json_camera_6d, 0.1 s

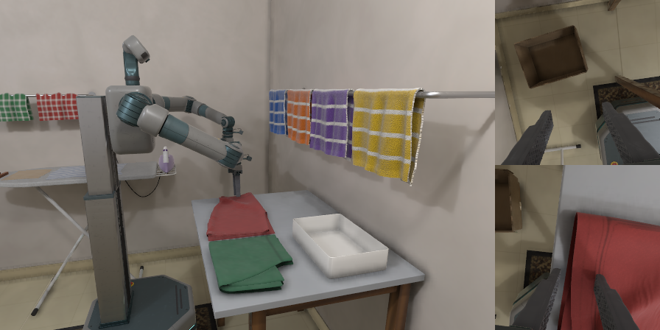R -58 162 1699, 5 100 8, 24 6 -97, 48. L -122 -15 1933, 0 97 24, 25 24 -94, 70. Base. Camera 1392, 0 -97 -24
{"right": {"position": [-0.058, 0.162, 1.699], "rotation": [0.970, -0.065, 0.236, 0.240, 0.063, -0.969], "gripper": 0.048}, "left": {"position": [-0.122, -0.015, 1.933], "rotation": [0.969, -0.062, 0.239, 0.247, 0.236, -0.940], "gripper": 0.070}, "base": [0.000, 0.000, 0.000]}

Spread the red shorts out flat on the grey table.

{"right": {"position": [-0.058, 0.164, 1.699], "rotation": [0.970, -0.064, 0.236, 0.240, 0.063, -0.969], "gripper": 0.048}, "left": {"position": [-0.122, -0.015, 1.933], "rotation": [0.969, -0.061, 0.239, 0.247, 0.237, -0.940], "gripper": 0.070}, "base": [0.000, 0.000, 0.000]}
